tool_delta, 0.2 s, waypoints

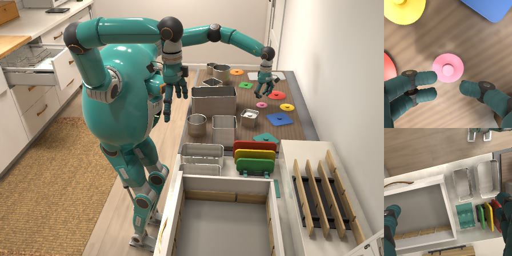R -65 492 877, 0 100 0, 28 0 96, 126, tips 0 -75 146, 12 74 147, -12 74 147. L 355 801 1500, 0 100 0, -74 0 -67, 26, tips 0 23 130, 12 -21 131, -12 -21 130. Base. Camera 1731, -1 55 83, 100 3 0

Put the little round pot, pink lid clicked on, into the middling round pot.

R500500500 L500500525500500500501t500500499i500500500m500500500 B500500500
